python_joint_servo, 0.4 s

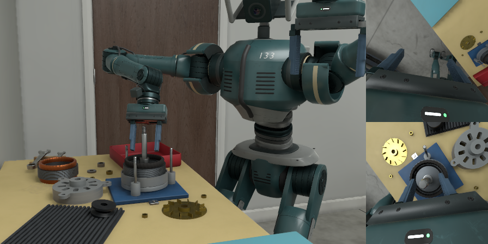R joints 100 57 -105 130 -108 62 44, 417 -155 126, 36 23 -90, 55 -84 0, 57. L joints 141 52 -122 83 -62 104 -154, 455 352 356, 0 0 -100, 0 -100 0, 110. Torso joints 357. Base. Camera 1206 612 381, -77 -61 -17, -62 78 1
right.servo_j([1.744, 1.001, -1.835, 2.270, -1.886, 1.087, 0.775])
right.gripper.move(0.057)
left.servo_j([2.460, 0.907, -2.132, 1.452, -1.085, 1.810, -2.688])
left.gripper.move(0.110)
torso.move(0.357)
base.move(0.000, 0.000, 0.000)

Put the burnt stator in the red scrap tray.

right.servo_j([1.715, 0.997, -1.846, 2.266, -1.923, 1.072, 0.785])
